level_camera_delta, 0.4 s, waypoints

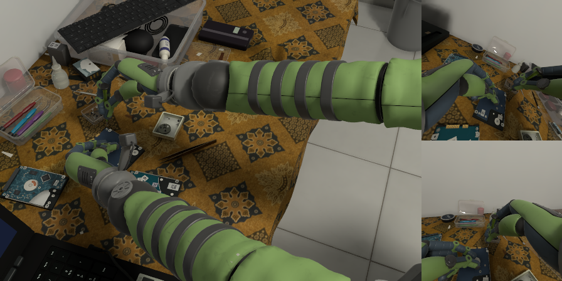R -189 648 592, -59 81 -1, -52 -37 77, 0, tips 15 38 146, 23 47 143, 5 52 144. L -191 694 544, 9 57 82, 100 -4 -8, 0, tips 15 -32 146, 20 -51 144, 1 -32 81. Camera 1453, 0 78 63, 100 0 0

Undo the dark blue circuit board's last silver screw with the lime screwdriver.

R498505495499515501500t502519497i498494497m500485492 L501503500499500500500t498501499i500501499m500500501
